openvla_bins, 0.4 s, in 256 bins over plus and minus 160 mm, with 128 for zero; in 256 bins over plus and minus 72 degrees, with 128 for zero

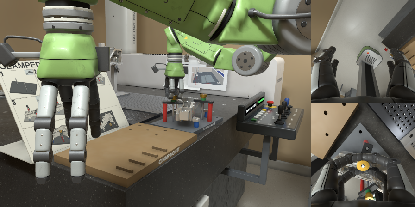R 71 -14 1065, -2 98 19, -19 -19 96, 0, tips 19 -6 129, 18 4 129, -18 6 130, -18 -4 130. L -110 59 363, -2 98 20, -9 -20 98, 126, tips 18 74 147, 18 -74 147, -18 -74 147, -18 74 147. Base. Camera 1157, 2 -98 -20

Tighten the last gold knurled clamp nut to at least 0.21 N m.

128 128 127 125 42 117 35 128 125 129 128 132 129 128 133 129 128 122 129 128 128 128 128 128 128 255 128 128 128 128 128 128 128 128 128 128 128 128 128 128 128
